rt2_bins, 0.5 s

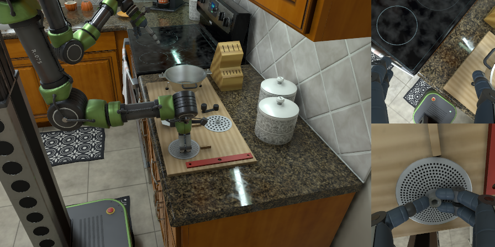R 488 -213 932, 1 -3 -100, -14 -99 3, 8, tips 0 -13 129, 12 12 130, -12 13 130. L 476 418 1125, 36 22 -91, 52 -85 0, 126, tips 0 75 145, 12 -74 147, -12 -74 147. Base. Camera 263 -1040 1659, 22 78 -58, 96 -27 0

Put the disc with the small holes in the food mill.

0 134 148 187 126 130 121 255 128 128 128 128 128 128 128 128 128 128 128 128 128 128 128 0 128 128 128 128 128 128 128 128 128 128 128 128
